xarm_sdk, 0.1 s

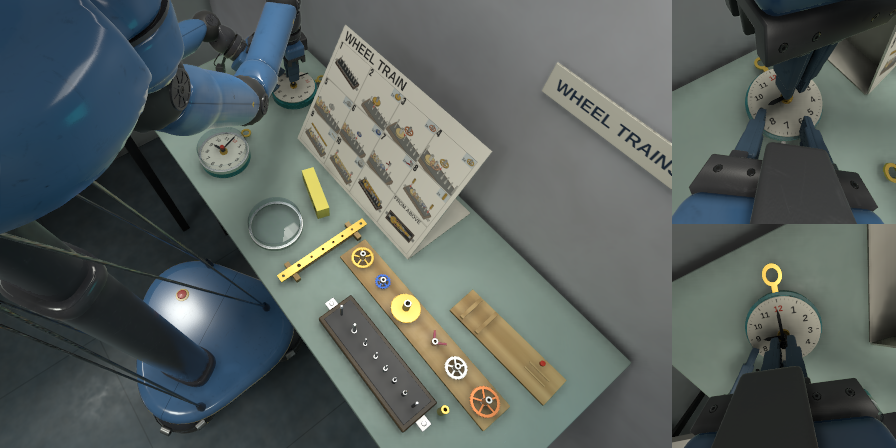R 630 -117 68, 0 1 -100, -67 -74 -1, 11. L 622 -68 42, 13 -74 -66, -99 -17 0, 50. Base. Camera -202 -582 955, 44 18 -88, 36 -93 -1
right.set_servo_cartesian([630.2, -117.4, 68.3, -179.6, 0.1, -41.9])
right.set_gripper_position(97)
left.set_servo_cartesian([622.4, -67.7, 42.1, -179.7, -48.3, -80.3])
left.set_gripper_position(449)
base.move(0.0, 0.0, 0.0)

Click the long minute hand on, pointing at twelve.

right.set_servo_cartesian([632.6, -117.4, 61.0, -179.6, 0.0, -41.0])
right.set_gripper_position(4)
left.set_servo_cartesian([622.0, -67.9, 39.4, -179.7, -48.1, -80.4])
base.move(-0.1, 0.0, 0.0)
